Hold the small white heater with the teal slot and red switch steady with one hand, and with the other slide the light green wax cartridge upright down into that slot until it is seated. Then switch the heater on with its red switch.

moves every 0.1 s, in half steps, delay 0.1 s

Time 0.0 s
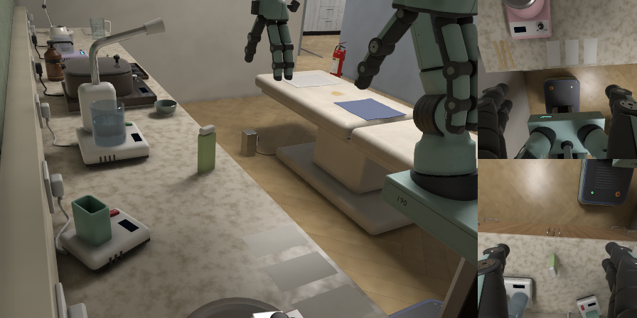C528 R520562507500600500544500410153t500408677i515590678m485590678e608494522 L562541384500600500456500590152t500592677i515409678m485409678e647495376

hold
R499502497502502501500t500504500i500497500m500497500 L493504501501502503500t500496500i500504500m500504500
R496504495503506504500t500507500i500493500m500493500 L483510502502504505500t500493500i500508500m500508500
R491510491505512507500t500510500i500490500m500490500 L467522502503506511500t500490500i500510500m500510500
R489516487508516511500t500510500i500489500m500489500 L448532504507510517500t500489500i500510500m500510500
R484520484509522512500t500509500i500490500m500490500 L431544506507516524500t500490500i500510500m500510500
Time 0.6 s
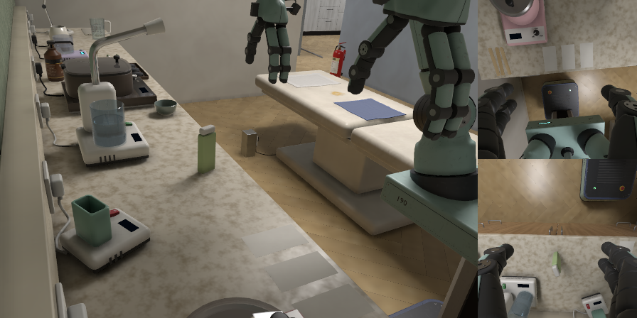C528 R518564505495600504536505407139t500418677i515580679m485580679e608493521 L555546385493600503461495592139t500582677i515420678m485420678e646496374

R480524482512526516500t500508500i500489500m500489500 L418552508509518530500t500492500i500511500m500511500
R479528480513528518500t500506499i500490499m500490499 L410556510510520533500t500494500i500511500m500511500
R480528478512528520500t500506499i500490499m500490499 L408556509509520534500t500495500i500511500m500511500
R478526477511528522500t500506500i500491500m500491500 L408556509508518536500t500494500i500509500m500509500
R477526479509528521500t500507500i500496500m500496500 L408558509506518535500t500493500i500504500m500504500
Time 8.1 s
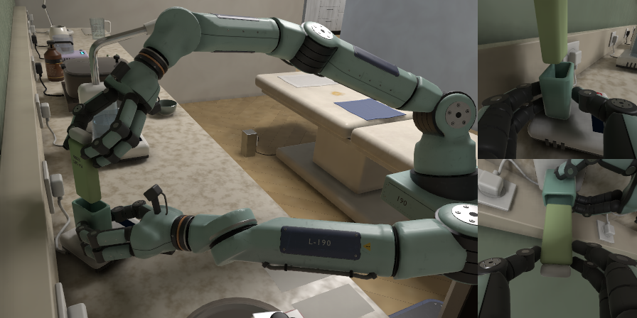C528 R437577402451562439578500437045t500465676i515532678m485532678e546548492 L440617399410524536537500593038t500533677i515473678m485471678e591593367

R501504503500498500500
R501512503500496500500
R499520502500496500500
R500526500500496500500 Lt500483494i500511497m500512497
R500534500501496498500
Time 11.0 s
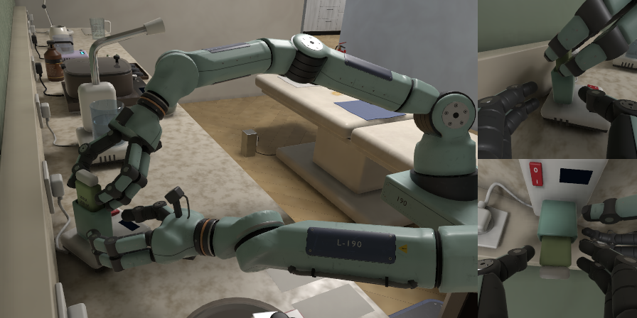C528 R439599405453562437580500440079t500448677i515549678m485548678e543555500 L453611390409524535536500593072t500550676i515455678m485454678e601577344

R525504529t500489500i500512500m500512500 L573450474t500505500m500493500
R529508534t500490500i500511500m500511500 L579444479
R533518527t500495500e514488551 L588440493
R534528516e509496541 L591442504
R534542500 L587448511
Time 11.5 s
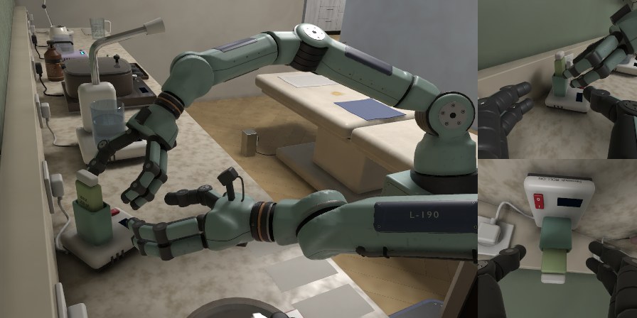C528 R446603412453562437580500440104t500436677i515562678m485562678e546551513 L476597386409524535536500593084t500554676i515448678m485448678e617551331

R529548493 L572458510
R524552490 L544472508
R515548494 L517486507
R506538497
R503526499
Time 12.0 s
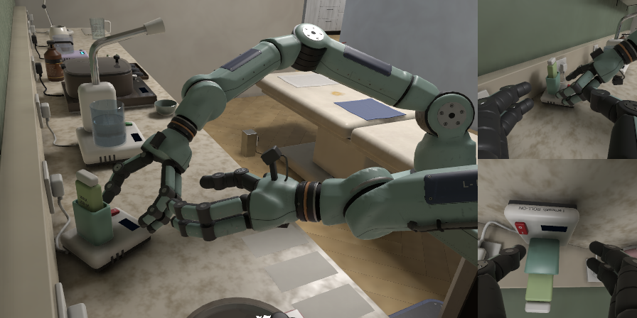C528 R451615410453562437580500440104t500436677i515563678m485562678e547552515 L486591388410524535536500593084t500554676i515448678m485448678e624541329

L500498500
R500502500
hold
hold
R499508502
R499516502
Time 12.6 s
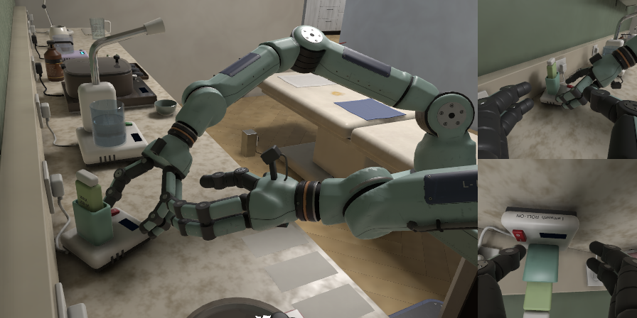C528 R452617410453562437580500440104t500436677i515563678m485562678e546553515 L486591388410524536537500593084t500554676i515448678m485448678e624541329

R499522502
R500522500
R502518501
hold
hold
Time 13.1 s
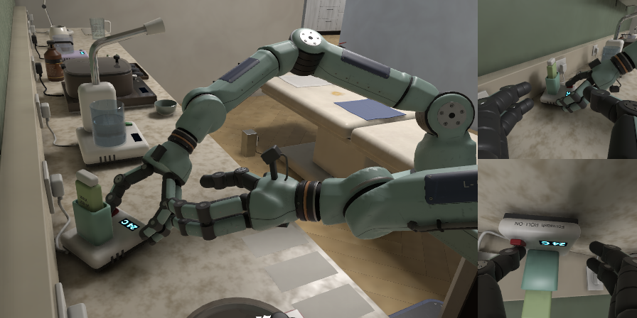C528 R451620410453562437580501441104t500436677i515563678m485562678e545555514 L486591388410524536537500593084t500554676i515448678m485448678e624541329

hold
R503498504
R503484506
R508464518
R515446531
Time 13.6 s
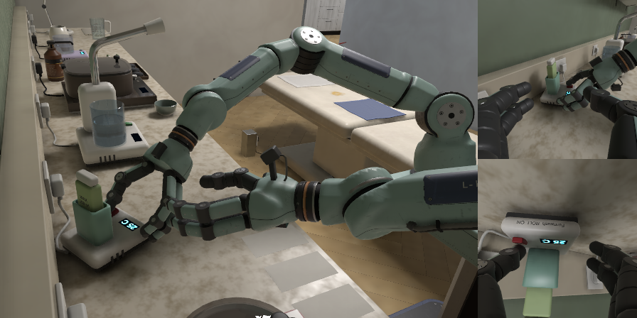C528 R452618411453562437580500440104t500436677i515563678m485562678e546554515 L486591388410524536537500593084t500554676i515448678m485448678e624541329

R525442550
R530446566
R532448574
R533450573
R527460555
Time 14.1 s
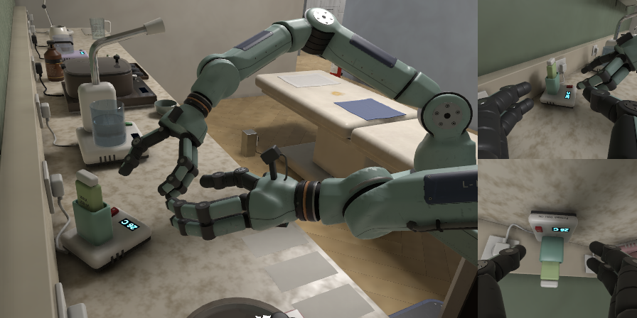C528 R460602429453562437580500440104t500436677i515563678m485563678e557541532 L486591388410524536537500593084t500554676i515448678m485448678e624541329

R518474537
R508488518 L500500500
hold
hold
hold
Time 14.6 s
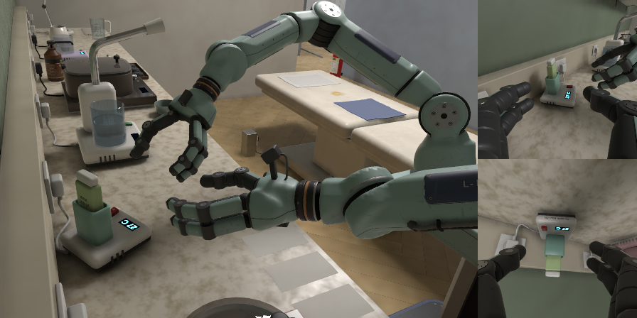C528 R462599434453562437580500440104t500436677i515563678m485563678e560539536 L486591388410524536537500593084t500554676i515448678m485448678e624541329

hold
hold
hold
hold
hold
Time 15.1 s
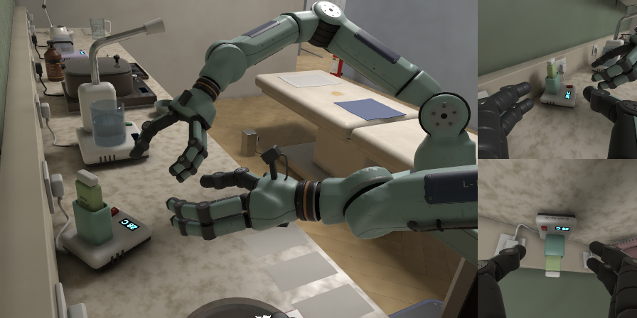C528 R462599434453562437580500440104t500436677i515563678m485563678e560540536 L486591388410524536537500593084t500554676i515448678m485448678e624541329

hold
hold
hold
hold
hold
